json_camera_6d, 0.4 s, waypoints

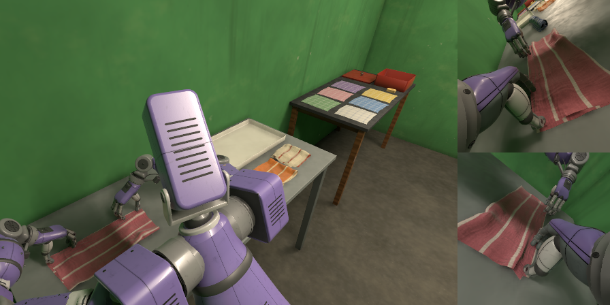R -410 248 1116, -7 84 54, -69 35 -64, 47, tips 15 13 124, 21 76 125, 4 75 125, -12 77 121. L -583 348 953, -3 82 58, -54 47 -70, 60, tips 15 -5 123, 21 -80 125, 4 -79 125, -13 -80 122. Base. Camera 1702, 5 -83 -56
{"right": {"position": [-0.410, 0.248, 1.116], "rotation": [0.722, 0.415, -0.553, -0.688, 0.349, -0.636], "gripper": 0.047, "thumb": [0.015, 0.013, 0.124], "index": [0.021, 0.076, 0.125], "middle": [0.004, 0.075, 0.125], "ring": [-0.012, 0.077, 0.121]}, "left": {"position": [-0.583, 0.348, 0.953], "rotation": [0.842, 0.330, -0.426, -0.538, 0.475, -0.696], "gripper": 0.060, "thumb": [0.015, -0.005, 0.123], "index": [0.021, -0.080, 0.125], "middle": [0.004, -0.079, 0.125], "ring": [-0.013, -0.080, 0.122]}, "base": [0.000, 0.000, 0.000]}

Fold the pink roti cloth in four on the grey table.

{"right": {"position": [-0.410, 0.249, 1.116], "rotation": [0.725, 0.414, -0.550, -0.685, 0.362, -0.632], "gripper": 0.047, "thumb": [0.015, 0.014, 0.125], "index": [0.021, 0.075, 0.125], "middle": [0.004, 0.075, 0.125], "ring": [-0.012, 0.077, 0.121]}, "left": {"position": [-0.584, 0.349, 0.954], "rotation": [0.842, 0.331, -0.426, -0.539, 0.467, -0.701], "gripper": 0.055, "thumb": [0.015, -0.013, 0.125], "index": [0.021, -0.080, 0.125], "middle": [0.004, -0.081, 0.125], "ring": [-0.013, -0.081, 0.122]}, "base": [0.001, 0.000, 0.000]}
